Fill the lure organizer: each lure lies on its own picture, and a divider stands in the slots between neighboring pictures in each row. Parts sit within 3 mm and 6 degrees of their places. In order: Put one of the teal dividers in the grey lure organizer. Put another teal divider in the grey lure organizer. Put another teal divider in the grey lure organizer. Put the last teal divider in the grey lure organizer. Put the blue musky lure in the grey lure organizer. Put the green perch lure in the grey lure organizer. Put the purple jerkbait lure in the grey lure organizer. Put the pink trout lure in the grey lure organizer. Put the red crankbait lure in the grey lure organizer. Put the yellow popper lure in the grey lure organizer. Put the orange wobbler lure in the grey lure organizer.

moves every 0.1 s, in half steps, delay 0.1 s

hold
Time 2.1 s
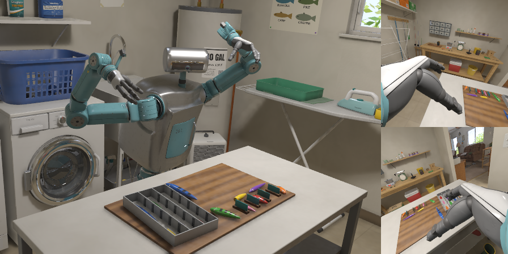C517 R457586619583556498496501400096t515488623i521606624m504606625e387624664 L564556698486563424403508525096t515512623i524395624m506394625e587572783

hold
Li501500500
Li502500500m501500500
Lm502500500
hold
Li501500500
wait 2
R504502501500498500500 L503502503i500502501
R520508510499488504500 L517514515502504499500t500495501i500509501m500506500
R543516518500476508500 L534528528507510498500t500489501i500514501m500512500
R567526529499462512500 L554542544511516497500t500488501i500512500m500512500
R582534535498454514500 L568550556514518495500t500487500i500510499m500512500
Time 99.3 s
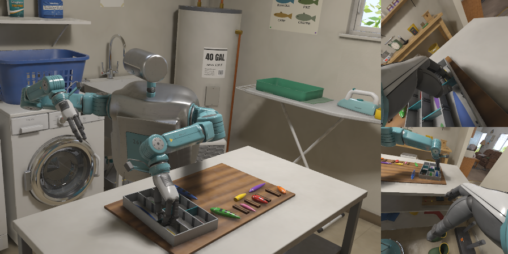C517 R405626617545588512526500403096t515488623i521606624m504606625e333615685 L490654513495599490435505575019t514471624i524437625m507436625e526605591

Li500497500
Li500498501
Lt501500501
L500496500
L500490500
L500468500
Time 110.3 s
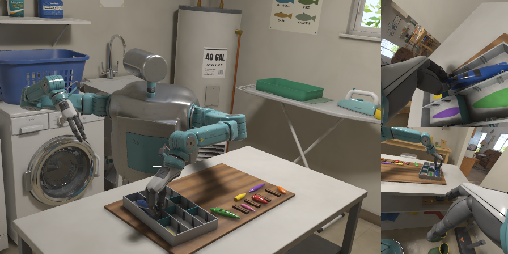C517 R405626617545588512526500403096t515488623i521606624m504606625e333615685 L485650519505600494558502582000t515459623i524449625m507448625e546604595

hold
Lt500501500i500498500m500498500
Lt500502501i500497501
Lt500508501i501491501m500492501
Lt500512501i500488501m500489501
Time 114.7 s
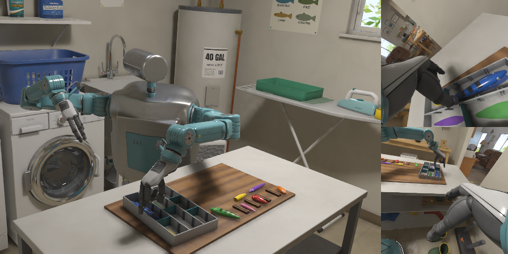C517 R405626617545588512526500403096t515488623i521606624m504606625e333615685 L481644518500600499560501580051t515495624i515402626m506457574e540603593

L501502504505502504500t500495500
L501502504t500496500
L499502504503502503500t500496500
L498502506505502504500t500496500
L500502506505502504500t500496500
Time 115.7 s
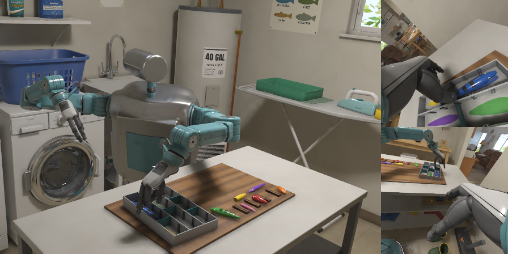C517 R405626617545588512526500403096t515488623i521606624m504606625e333615685 L480645521495600507563497578042t515485624i515399625m506457574e541605593

L499502504503502503500
L499504504503502503500
L499504504505502504500t500498500
L501504504505502504500
L499502504504502501500t500503500
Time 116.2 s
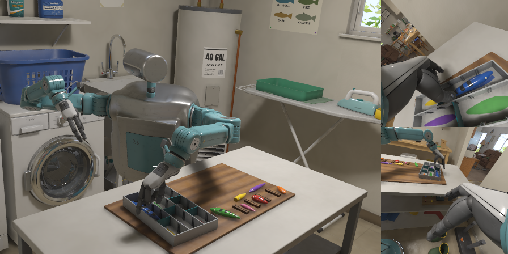C517 R405626617545588512526500403096t515488623i521606624m504606625e333615685 L480646522492599511565496576040t515483624i515399625m506457574e541607593

L498504506504502501500t500500499i500503501m500500499
L498504506503502503500t500501500i500501500m501500500
L501504504503502503500t500498500i500503500m501500500
L501502504505502504500m500500501
L499502504505502504500m499500500
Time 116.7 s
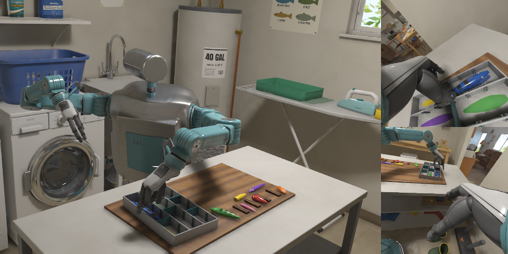C517 R405626617545588512526500403096t515488623i521606624m504606625e333615685 L480647524490598515566495575037t516483624i515405627m507457574e541608593

L499502504503502503500t500499500
L499504504504504501500
L501504504504504501500t500499500i500492498
L499504504505502504500t500499500
L501502504505502504500t500501500i500495499
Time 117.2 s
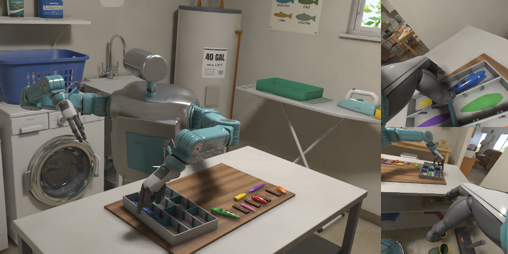C517 R405626617545588512526500403096t515488623i521606624m504606625e333615685 L480648525488597519568494573039t515482624i515401626m506456574e540609592

L499502504t500497500i500503501m500500498
L499502504504502501500t500498500i500503500m501500500
L499504504505502504500
L499506504i500500499m500500501
L501518502502502501500t500499500i500502499
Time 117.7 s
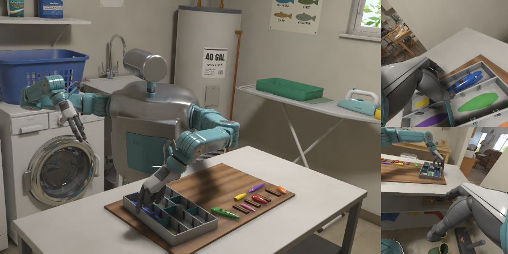C517 R405626617545588512526500403096t515488623i521606624m504606625e333615685 L479649526487597523569493572035t515480624i515404626m507457574e540610592

L501528502i500504500
L500526500i500504500e504506501
L500528500i500505500
hold
Lt499505501i500504500
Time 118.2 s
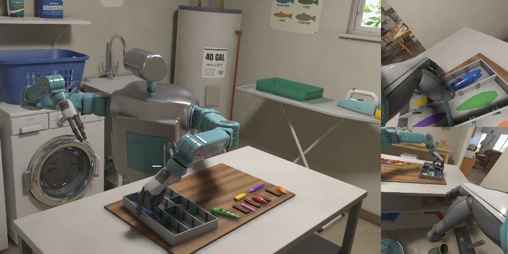C517 R405626617545588512526500403096t515488623i521606624m504606625e333615685 L480650526487596523570493571031t517480624i515410625m506456574e540610592

Li500505500
L500528500500500500500i500505500
Li500505500
Li500505500
L499518502i500505500
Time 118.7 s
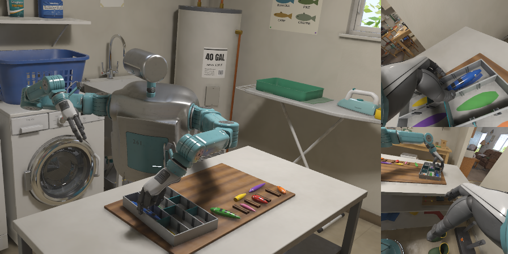C517 R405626617545588512526500403096t515488623i521606624m504606625e333615685 L479650526487596523570492571029t517481624i515417625m506456574e539610592

L499492502i500505500
L500462500t499500500i500503500
L502430501t499495499i500506499m500500498
L501420502t500488498i500510499m500500497
L500438500t500501500i500501500m500500501
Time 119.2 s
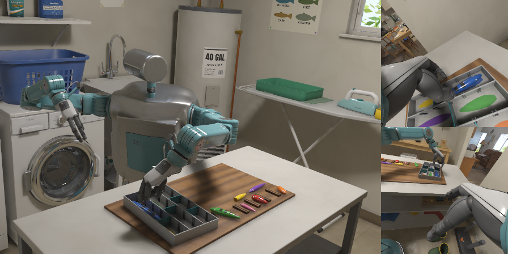C517 R405626617545588512526500403096t515488623i521606624m504606625e333615684 L480639527487596523570492571023t515478624i515424625m506456573e537605592

L499460498t500498501i500503501m500500502
L498480499i500503500
Li500505500
Lt500496500i500505500
Lt500495500i500504500
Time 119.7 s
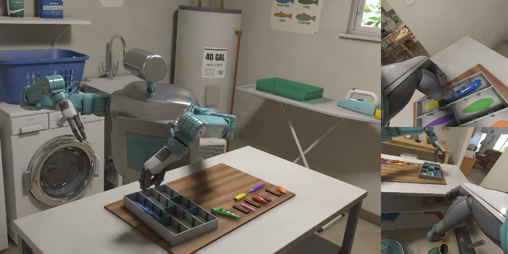C517 R405626617545588512526500403096t515488623i521606624m504606625e333615684 L479633526487596523570492571018t515476624i516429625m506457574e535603593

Li500505500
Lt500496500i500505500
Lt500496500i500505500
L498500501t500496500i500505500
L493496502500502500500t500496500i500505500
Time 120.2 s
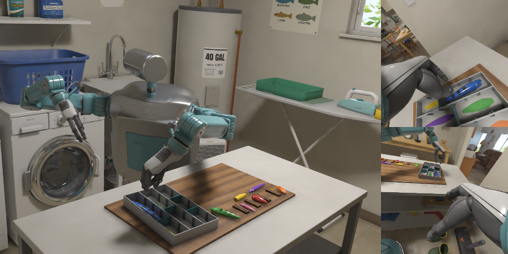C517 R405626617545588512526500403096t515488623i521606624m504606625e333615684 L479633527487596523570492571007t516469624i516437626m506456574e535603593

L491494504498504499500t500496500i500505500e491508495
L491492504498506499500t499496500i500505500e489518495
L491492502498504499500t499496500i500505500e485522494
L496494501t500496499i501505499m500500499e486522492
L500494500t500498500i500502500m501500500e487524494
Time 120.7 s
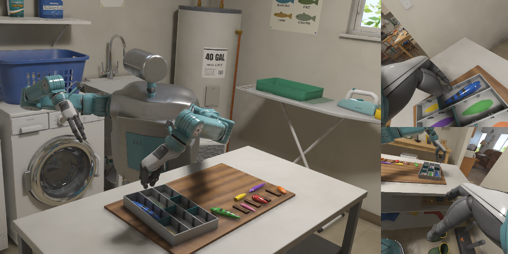C517 R405626617545588512526500403096t515488623i521606624m504606625e333615685 L477631527488597522572493569000t515463624i516444625m506456574e532607591

L507498498500498500500m501500500e489526495
L509502496502496501500m500500501e491522495
L511502497504494501500m499500500e492516498
L509502498e494512498
L504502499
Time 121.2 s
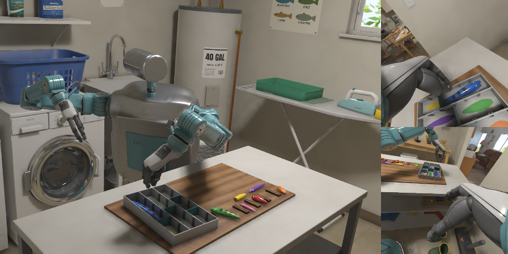C517 R405626617545588512526500403096t515488623i521606624m504606625e333615685 L480631526486596523570492571000t515463625i516444626m506456574e530612591

hold
hold
hold
L500508492489502493500t500503500i500497500
L500520485479506486500
L500532477468510479500
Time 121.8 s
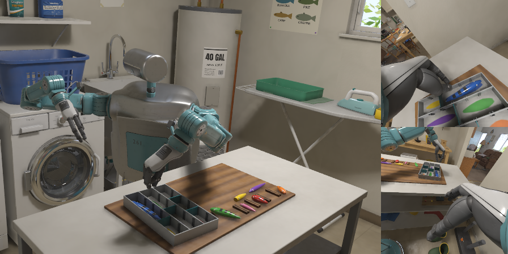C517 R405626617545588512526500403096t515488623i521606624m504606625e333615685 L480633525490598519570494571000t515464625i516443626m506456574e531613591

L499540473461512475500
L501538473461512475500
L502534478465510478500
L501526482473508484500
L499518487482506491500
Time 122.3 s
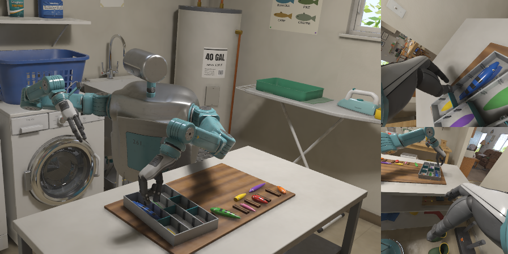C517 R405626617545588512526500403096t515488623i521606624m504606625e333615685 L481642517512598485577501564002t515466625i516441626m506456574e535620591

L500508494489504495500
hold
L500502500500500500500
hold
L500500500
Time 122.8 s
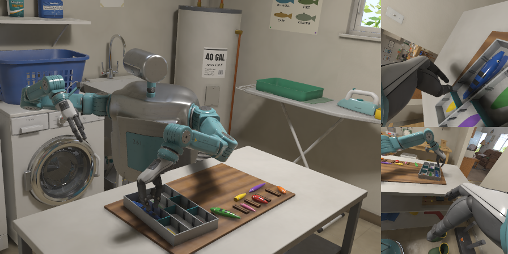C517 R405626617545588512526500403096t515488623i521606624m504606625e333615685 L481644516514597480578502563002t515466625i516441626m506456574e536621591

L500502506509496505500t500497499i500503499
L499506518525492515500t501493498i501506498m500500498
L499510527537488523500t500498500i500502500m501500500
L500514531545486527500t500496499i500503499m500500499
L500518531542486528500t501494498i501506498m500500497
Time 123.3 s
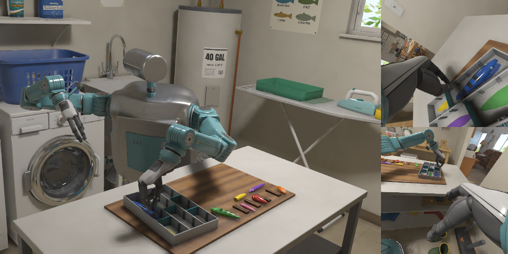C517 R405626617545588512526500403096t515488623i521606624m504606625e333615685 L480645521503600500574498568000t515462624i516445625m506456573e535622591

L499522527537490525500t500501501i500499501m500500501
L501528519526492518500t500501500i500499500m500500501
L499530510t500501500i499500500m500500499
L501528502t500501501i500498501m500500501
L500518500
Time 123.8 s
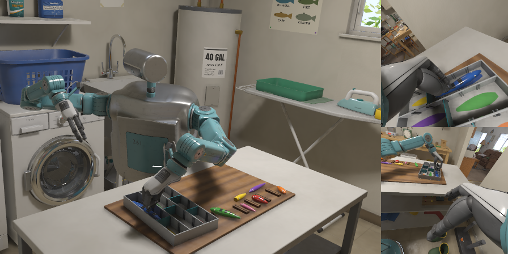C517 R405626617545588512526500403096t515488623i521606624m504606625e333615685 L480652527486596523569493572000t515461623i516446624m506456572e536627591

L500510500i500498501
L500504500
hold
Lt500501500
hold
L501502498499500502500
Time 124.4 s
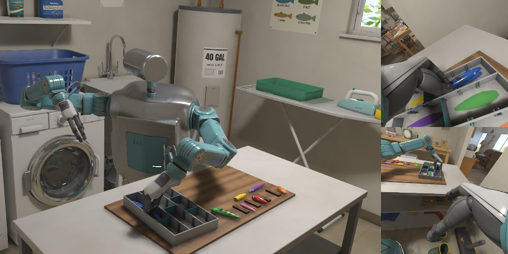C517 R405626617545588512526500403096t515488623i521606624m504606625e333615685 L480654527487596523569493572000t515462625i516444626m506457574e537628592

L501500496494500507500
L502500494489500511500t499501500
L502496494
L503488497497500503500
L498470499
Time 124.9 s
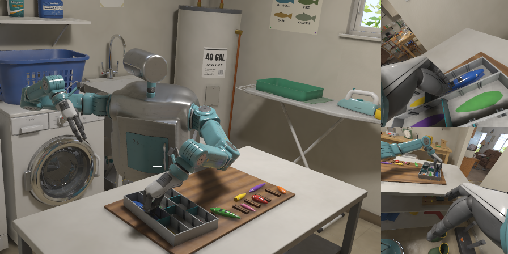C517 R405626617545588512526500403096t515488623i521606624m504606625e333615685 L480653526481597518569500572000t515463625i516444626m506457574e540630592

L499458498497502497500t500499500
L499460489483506485500
L499474479470510473500e491466495
L499484473463512467500
L502490471461512467500
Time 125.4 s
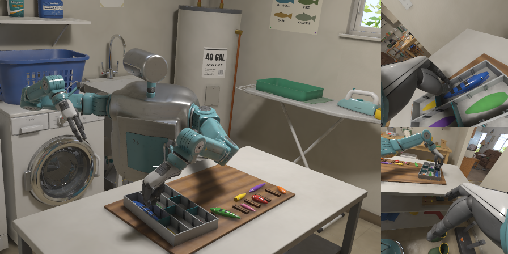C517 R405626617545588512526500403096t515488623i521606624m504606625e333615685 L480645522495600504573501568000t515463625i516444626m506457574e537622591

L501494475465510470500
L499496481473508478500
L498498491485504488500
hold
hold
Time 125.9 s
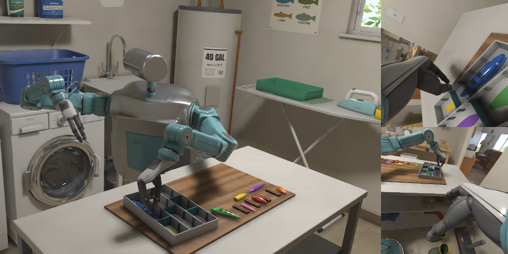C517 R405626617545588512526500403096t515488623i521606624m504606625e333615685 L481644517514597480578501563000t515462625i516444626m506457574e537621591

L526500505505496505500t500502500i499498500
L553502510508490508500t500508500i499492500
L586504517513484512500t500511500i499489500
L606508523517482513500
L618508524519480515500
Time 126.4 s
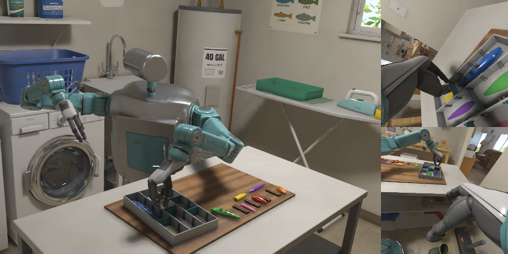C517 R405626617545588512526500403096t515488623i521606624m504606625e333615685 L494644520509599488572502569009t515470625i516436626m506456574e549624595

L622508525520478518500
L624506526519478520500e582504543
L624506526518478519500
L622506525516480519500
L615508525514480518500
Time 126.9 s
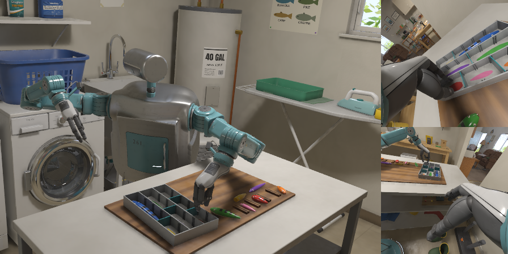C517 R405626617545588512526500403096t515488623i521606624m504606625e333615685 L525646527493600504557501582014t515473625i515433626m506456574e570626606

L602508522512482518500
L586506519510486515500
L564504515508490510500
L543502510506492508500
L522502504
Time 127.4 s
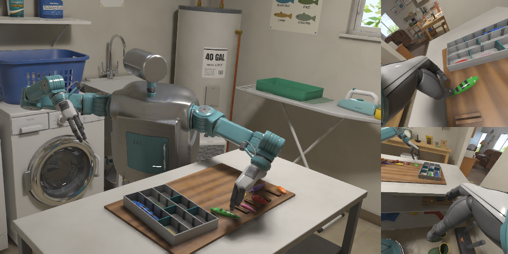C517 R405626617545588512526500403096t515488623i521606624m504606625e333615685 L548647532478597511546500589014t515473625i515433626m506456574e578627613

hold
hold
L500500500
hold
L496510501
L489526501
